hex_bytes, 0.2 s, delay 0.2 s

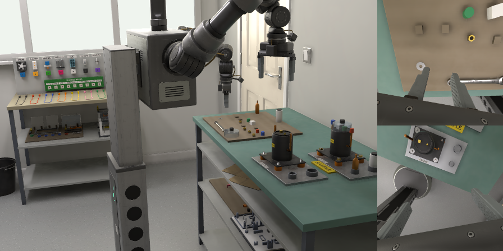R 304 273 1554, 0 100 0, 76 0 -65, 110. L 190 560 2340, 0 100 -1, -1 -1 -100, 39. Base. Camera 666, -1 28 96, 100 3 0

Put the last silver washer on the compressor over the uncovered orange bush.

8008008008008008000007D37398DC8117EA70EA60800800800
